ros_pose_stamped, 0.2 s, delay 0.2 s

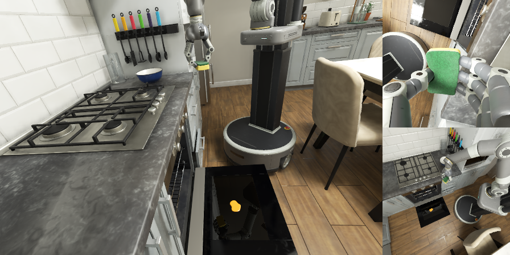R 574 -27 973, 0 0 -100, 87 -48 0, 45, tips 0 -36 176, 30 31 178, 0 32 178, -30 31 178. Camera 1226 720 1159, -50 -70 -51, -76 64 -12
pose: {position: {x: 0.5742, y: -0.0270, z: 0.9725}, orientation: {x: 0.861, y: 0.508, z: 0.001, w: 0.000}}
gripper: {position: 0.0450}
thumb: {thumb_x: 0.0000, thumb_y: -0.0360, thumb_z: 0.1763}
index: {index_x: 0.0303, index_y: 0.0313, index_z: 0.1781}
middle: {middle_x: 0.0000, middle_y: 0.0322, middle_z: 0.1783}
ring: {ring_x: -0.0303, ring_y: 0.0312, ring_z: 0.1781}

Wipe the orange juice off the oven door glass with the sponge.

pose: {position: {x: 0.5951, y: 0.0678, z: 0.9606}, orientation: {x: 0.870, y: 0.494, z: 0.000, w: -0.004}}
gripper: {position: 0.0295}
thumb: {thumb_x: 0.0000, thumb_y: -0.0310, thumb_z: 0.1756}
index: {index_x: 0.0303, index_y: 0.0294, index_z: 0.1777}
middle: {middle_x: 0.0000, middle_y: 0.0292, middle_z: 0.1782}
ring: {ring_x: -0.0303, ring_y: 0.0293, ring_z: 0.1777}
